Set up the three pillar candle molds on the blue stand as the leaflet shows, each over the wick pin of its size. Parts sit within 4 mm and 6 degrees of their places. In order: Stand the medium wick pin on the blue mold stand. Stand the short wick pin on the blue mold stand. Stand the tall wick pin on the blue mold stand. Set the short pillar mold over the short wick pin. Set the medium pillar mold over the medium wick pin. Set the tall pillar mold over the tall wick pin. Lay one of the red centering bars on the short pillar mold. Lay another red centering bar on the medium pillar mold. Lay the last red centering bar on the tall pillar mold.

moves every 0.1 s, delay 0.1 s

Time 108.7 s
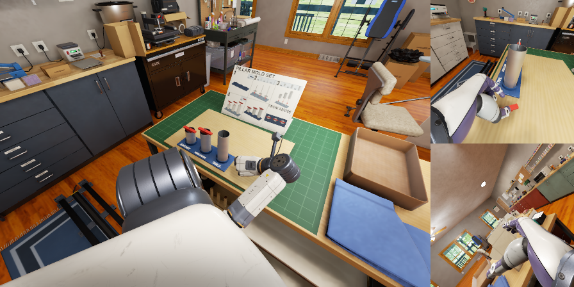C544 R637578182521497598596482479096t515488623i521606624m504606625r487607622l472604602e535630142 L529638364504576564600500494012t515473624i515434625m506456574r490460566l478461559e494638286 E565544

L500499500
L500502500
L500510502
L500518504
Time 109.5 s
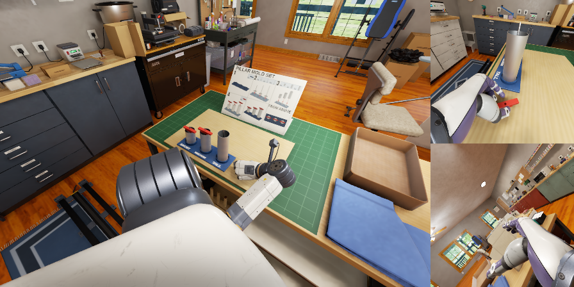C544 R637578182521497598596482479096t515488623i521606624m504606625r487607622l472604602e535630142 L529648366505576564600500493012t515473624i515434625m506456574r490460566l478461559e492638284 E565544

L500505501
hold
hold
L500500500t500497500i500503500
Lt500495500i500504500
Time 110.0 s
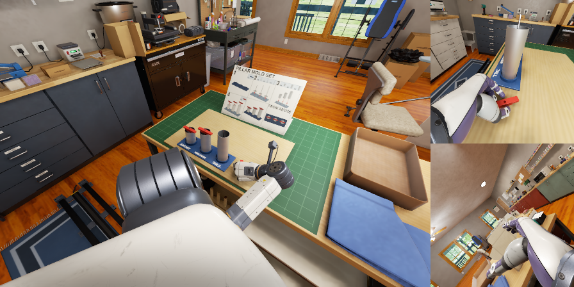C544 R637578182521497598596482479096t515488623i521606624m504606625r487607622l472604602e535630142 L529649367505576564600500493012t515472624i515435625m506456574r490460566l478461559e492638284 E565544

Li500505500
Lt500496500i500505500
Lt500496500i500505500
Lt500496500i501505500
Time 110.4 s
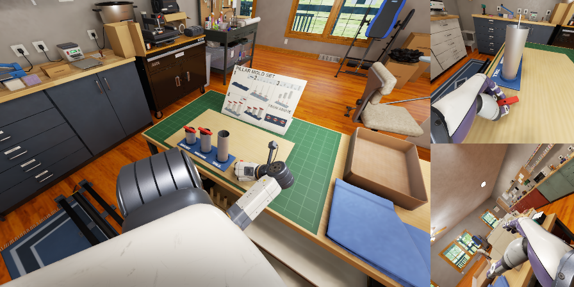C544 R637578182521497598596482479096t515488623i521606624m504606625r487607622l472604602e535630142 L529649367505576564600500493005t515467624i515440626m506456574r490460566l478461559e492638284 E565544

Lt500499499i500502499
Lt500495498i501506498m500500499r500500499l501500499
L500499500t500491497i501508497m500500497r500500497l501500497
L500491500500501500500t501491498e498500505
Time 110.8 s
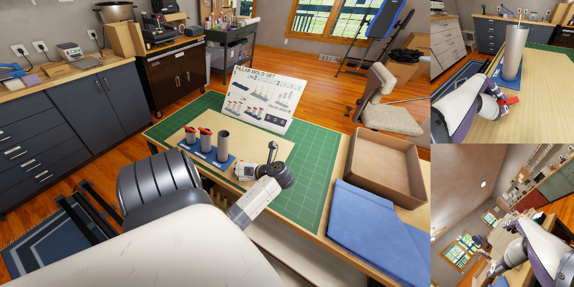C544 R637578182521497598596482479096t515488623i521606624m504606625r487607622l472604602e535630142 L529649367505576564600500493003t515467624i516442625m507456573r490460565l479461558e492638284 E565544

L500480500500503500500m500500497r500500497l501500497
L499470500500508500500m500500497r500500497l501499498
L499462500500513500500m500500497l501499498
L498462500500516500500m500500497r500500497l500500498e487500512
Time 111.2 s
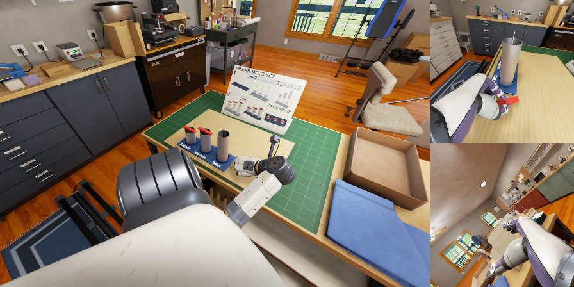C544 R637578182521497598596482479096t515488623i521606624m504606625r487607622l472604602e535630142 L529639367510576564599500484002t515466624i516442625m507456569r490460561l479460555e491638286 E565544

L498464501500518500500e485500514
L499468502500519500500m500500497r500499497l500500498e486500514
L500471503500518500500e489499515
L504474506500518500500
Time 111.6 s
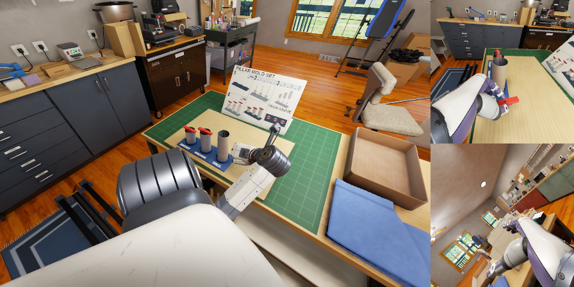C544 R637578182521497598596482479096t515488623i521606624m504606625r487607622l472604602e535630142 L529624367527577558591500458003t515466624i516442625m507456566r490460558l479460553e485638292 E565544

L507477509500518500500m500500497r500499498l500499499
L510478512501518500500
L511479515501518500500
L511479517500518500500m500499499r499499499l500499499e499493525
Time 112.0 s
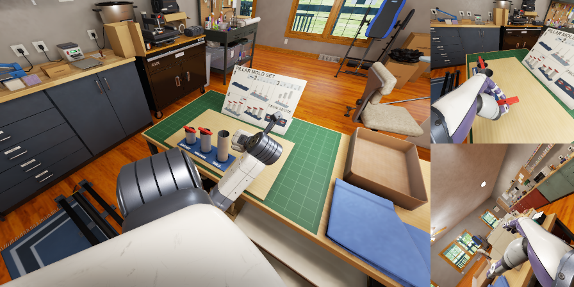C544 R637578182521497598596482479096t515488623i521606624m504606625r487607622l472604602e535630142 L534612372544577547573500432003t515466624i516442625m507456563r490459556l478459552e483637302 E565544

L510479518500518500500e499492527
L506476518500518499500e500491527
L502474517500518499500
L497472516500518500500
